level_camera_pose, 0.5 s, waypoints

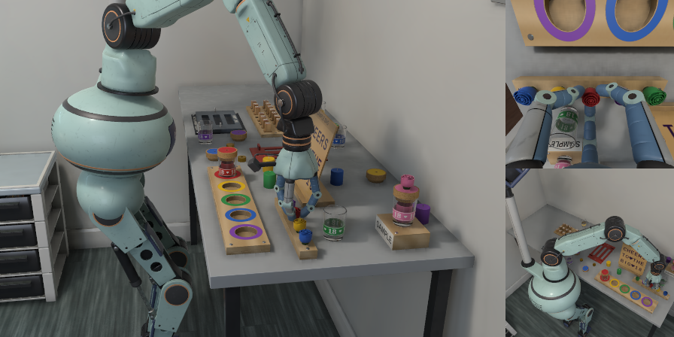R 95 550 1136, 0 100 0, 35 0 93, 20, tips 0 -17 146, 17 9 146, -16 10 146. Base. Camera 594, 0 37 93, 100 -1 0
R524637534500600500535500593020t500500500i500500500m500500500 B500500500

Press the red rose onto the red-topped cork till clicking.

R518624545501600500536499593006t500523486i470484478m530481477
